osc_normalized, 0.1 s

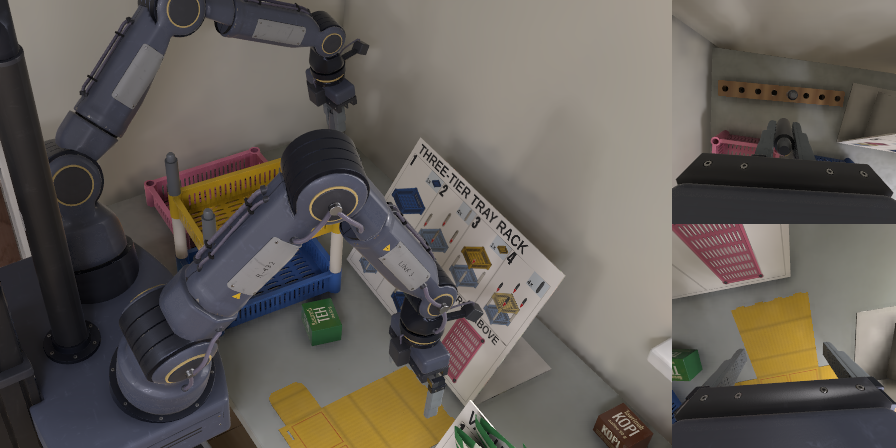R 418 -327 107, 0 0 -100, -15 -99 0, 110. L 640 240 200, 18 0 -98, 3 -100 0, 22. Base. Camera -212 -965 1238, 43 61 -67, 83 -55 4

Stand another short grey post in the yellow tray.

[0.000, 0.000, 0.000, 0.000, 0.000, 0.000, -1.00, -0.060, -0.091, 0.103, 0.000, 0.000, 0.000, 1.00, 0.000, 0.000, 0.000]
